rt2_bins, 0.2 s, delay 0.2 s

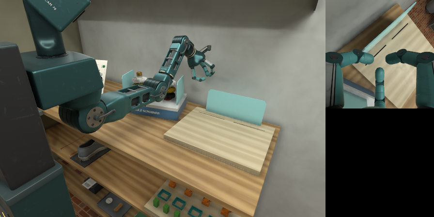R 751 -107 1034, 25 -55 -79, -93 -36 -5, 25, tips 0 -21 136, 18 10 136, -18 11 137. Base. Camera -215 -488 1366, 73 51 -45, 57 -82 0

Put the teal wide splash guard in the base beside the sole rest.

0 128 128 113 128 128 128 210 128 128 128 128 128 128 128 128 128 128 128 128
